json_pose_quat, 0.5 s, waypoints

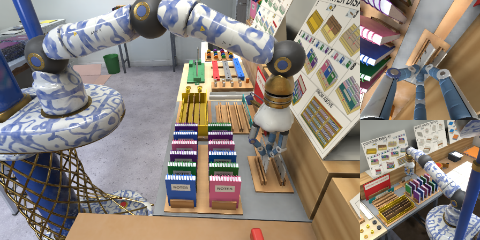R 678 -157 93, 0 0 -100, 100 -3 0, 0, tips 0 -9 146, 5 4 145, -5 4 145. Base. Camera 498 -624 507, -9 83 -55, 100 6 -6
{"arm": {"position": [0.678, -0.157, 0.093], "rotation": [0.001, -0.717, -0.697, -0.002], "gripper": 0.000, "thumb": [0.000, -0.009, 0.146], "index": [0.005, 0.004, 0.145], "middle": [-0.005, 0.004, 0.145]}, "base": [0.000, 0.000, 0.000]}

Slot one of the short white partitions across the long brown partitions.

{"arm": {"position": [0.655, -0.112, 0.178], "rotation": [0.003, -0.646, -0.763, -0.002], "gripper": 0.028, "thumb": [0.000, 0.014, 0.130], "index": [-0.021, -0.013, 0.120], "middle": [0.023, -0.013, 0.121]}}
